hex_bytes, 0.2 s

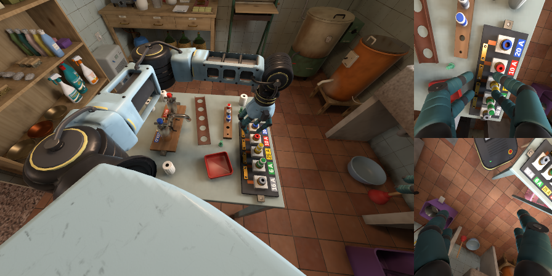R 454 293 20, 0 100 0, -54 0 84, 112, tips 19 -66 131, 19 66 131, -19 66 131, -19 -66 131. L 168 415 321, 0 100 3, 100 0 9, 31, tips 18 24 131, 19 -24 131, -19 -23 131, -19 23 131. Base. Head 35 57. Camera 547, 0 84 54, 100 0 0

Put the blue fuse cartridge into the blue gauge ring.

8018047FF8008008000008008008008008008008008008008008008009D67218D88027E47FBB82800800800800800800800800800800800800800800800800800
